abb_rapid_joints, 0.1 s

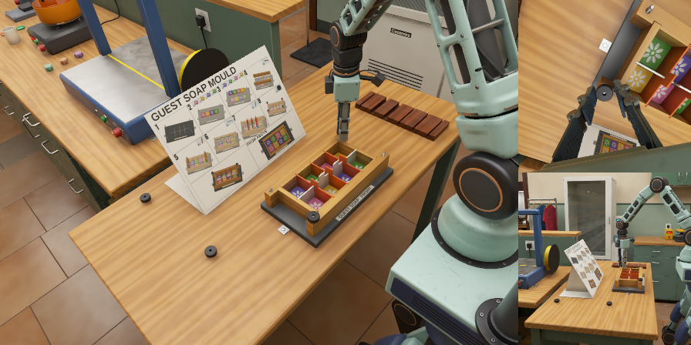R joints 16 31 -8 109 6 40 110, 457 -179 92, -1 -1 -100, -68 74 0, 35. Torso joints 411. Base. Camera -33 522 774, 56 -44 -70, -69 -72 -10
MoveAbsJ [15.9,31.0,-8.2,109.3,5.8,40.4,110.1], vmax, fine, tool0;
g_MoveTo 34.6;
Set_torso [410.9];
Set_base [0.0,0.0,0.0];

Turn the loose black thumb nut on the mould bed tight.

MoveAbsJ [17.6,30.8,-6.0,109.8,4.1,39.8,102.6], vmax, fine, tool0;
g_MoveTo 37.7;
Set_base [0.0,-0.1,0.0];
